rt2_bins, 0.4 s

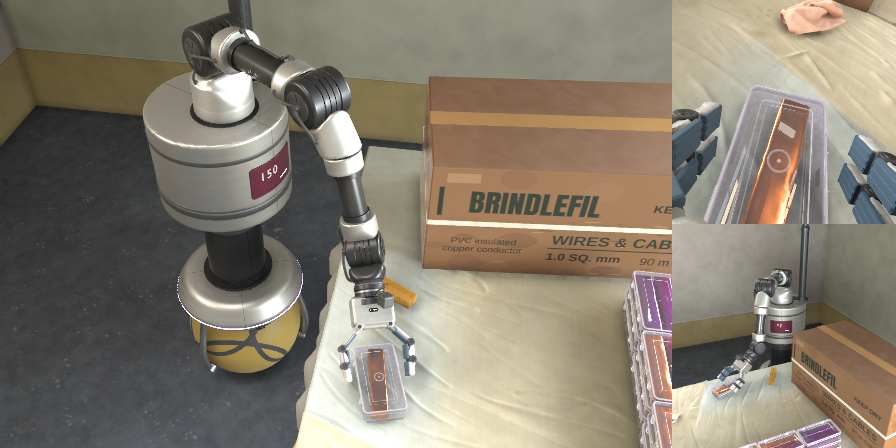R 649 -285 50, 55 -61 -57, -74 -67 0, 110. Camera 1071 -1025 1247, -42 60 -68, 82 57 -1

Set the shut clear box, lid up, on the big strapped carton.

0 128 128 118 128 128 128 22
